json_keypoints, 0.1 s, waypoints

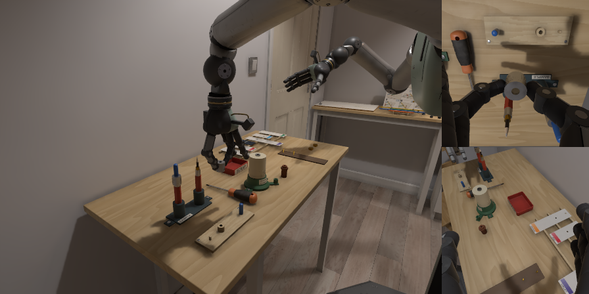R 485 -208 1116, 49 71 -51, 84 -55 4, 126, tips 0 -75 145, 23 74 147, 0 74 147, -23 74 147. L 555 352 976, 1 0 -100, 23 97 0, 19, tips 0 20 145, 23 -84 143, 0 -17 146, -23 -84 143. Base. Camera 250 885 1238, 47 -82 -34, -87 -49 -1
{"right": {"points": [427.0, -292.5, 1177.7, 424.2, -167.8, 1113.0, 546.5, -247.5, 1119.0], "thumb": [0.0, -75.3, 145.1], "index": [23.0, 73.6, 146.7], "middle": [0.0, 73.6, 146.7], "ring": [-23.0, 73.6, 146.7]}, "left": {"points": [554.6, 351.5, 1096.0, 559.7, 371.0, 976.0, 550.8, 332.6, 975.9], "thumb": [0.0, 19.8, 144.5], "index": [23.0, -84.0, 143.1], "middle": [0.0, -17.4, 146.3], "ring": [-23.0, -84.0, 143.1]}, "base": [0.0, 0.0, 0.000]}

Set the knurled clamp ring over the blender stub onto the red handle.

{"right": {"points": [427.0, -292.4, 1177.9, 424.2, -167.7, 1113.2, 546.5, -247.4, 1119.3]}, "left": {"points": [573.4, 346.1, 1108.2, 571.6, 358.9, 988.3, 576.0, 334.5, 988.2], "thumb": [0.0, 8.6, 140.3], "index": [23.0, -88.4, 140.1], "middle": [0.0, 1.1, 139.0], "ring": [-23.0, -88.4, 140.1]}, "base": [0.1, 0.0, 0.000]}
